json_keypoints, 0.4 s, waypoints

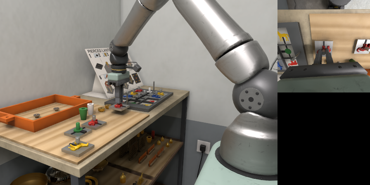R 562 -218 68, 0 0 -100, -9 100 0, 12. Base. Camera 52 559 328, 46 -86 -24, -88 -47 1
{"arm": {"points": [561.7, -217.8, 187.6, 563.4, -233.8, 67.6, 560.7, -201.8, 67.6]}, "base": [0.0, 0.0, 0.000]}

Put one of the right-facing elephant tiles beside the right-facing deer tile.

{"arm": {"points": [557.4, -250.1, 244.1, 553.9, -259.3, 124.1, 560.1, -240.3, 124.1]}, "base": [-0.1, 0.0, 0.000]}
